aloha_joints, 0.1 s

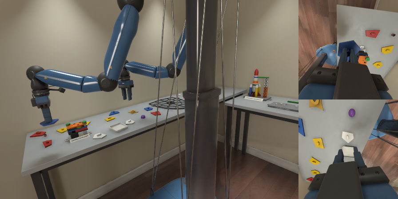R joints -50 19 88 0 -107 114, 382 140 183, 0 0 -100, -90 -43 0, 34. L joints 59 18 90 0 -108 27, 317 609 185, 0 0 -100, 100 -7 0, 12. Torso joints 817. Base. Camera -572 588 445, 81 -53 -26, -56 -82 -8
[1.032, 0.306, 1.575, 0.003, -1.877, 0.471, 0.12, -0.870, 0.328, 1.538, -0.002, -1.865, 1.997, 0.36, 0.817, 0.000, 0.000, 0.000]

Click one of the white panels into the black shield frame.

[1.033, 0.308, 1.584, 0.003, -1.889, 0.470, 0.00, -0.871, 0.331, 1.548, -0.002, -1.878, 1.998, 0.36, 0.802, 0.000, 0.000, 0.000]
